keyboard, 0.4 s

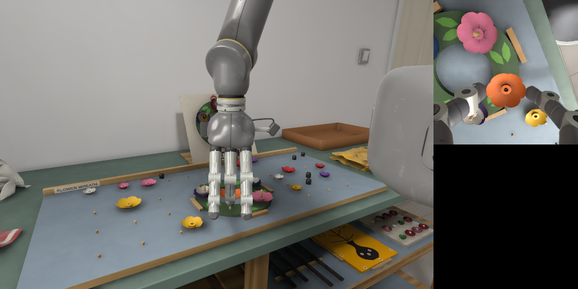R 31 250 535, 1 100 0, -6 0 -100, 54, tips 0 -39 176, 30 112 167, 0 38 178, -30 111 168. Base. Camera 327, 0 27 96, 100 0 0

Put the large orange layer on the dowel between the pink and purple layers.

> a1 f10 x15
